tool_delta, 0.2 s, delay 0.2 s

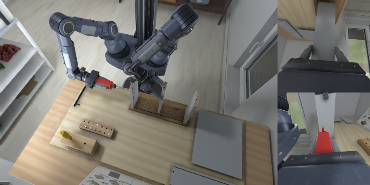R -215 853 564, 94 17 -30, -30 -2 -96, 42. L 114 743 445, 74 63 -25, 31 0 95, 76. Base. Camera 988, -1 86 51, 100 2 0

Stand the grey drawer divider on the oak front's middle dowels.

R500500500500500500490 L503501500500502500517 B500500500
